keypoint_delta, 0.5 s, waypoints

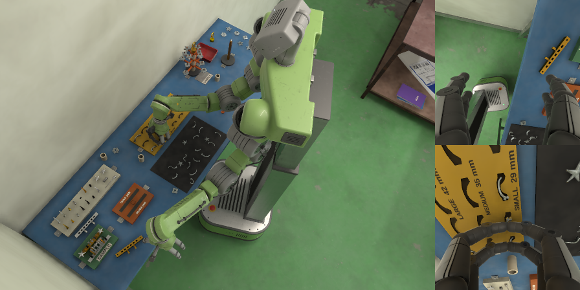R -162 1481 799, -12 98 -15, 76 -1 -65, 0, tips 19 -7 131, 18 6 131, -18 6 130, -18 -6 130. L -90 1377 283, 0 100 0, -93 0 38, 126, tips 18 74 147, 18 -74 147, -18 -74 147, -18 74 147. Base. Camera 1505, 8 88 47, 100 -9 0

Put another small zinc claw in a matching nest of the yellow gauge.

R499505500496499504503499498t500508495i500487492m500488493r500512493 L500500500 B499500500
